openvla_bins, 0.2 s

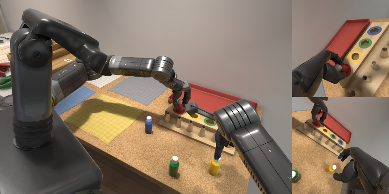R 224 155 606, -3 82 57, 54 -46 70, 49, tips 15 15 125, 24 79 125, 6 79 125, -10 40 66, -21 39 60. L 146 34 875, -3 83 56, -80 32 -51, 23, tips 15 -28 124, 23 -65 125, 7 -65 125, -10 -43 56, -22 -42 51. Base. Camera 1380, 3 -83 -56

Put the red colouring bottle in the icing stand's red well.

128 128 128 128 128 128 132 128 128 128 128 128 128 128 128 128 128 128 128 128 128 128 128 128 128 128 128 128 22 127 137 131 129 124 129 128 123 130 128 128 128 128 128 128 128 128 128
